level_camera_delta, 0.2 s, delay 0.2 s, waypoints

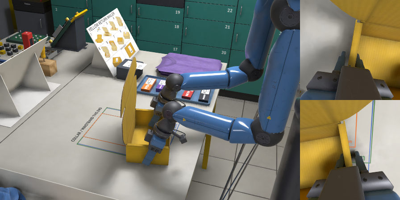R 32 851 1247, -38 92 11, 9 -8 99, 32. L 10 852 997, -38 92 -3, 10 8 99, 29. Base. Camera 877, 1 51 86, 100 -2 0

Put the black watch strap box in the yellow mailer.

R506488495491501493500 L507488503507499493503 B500500500
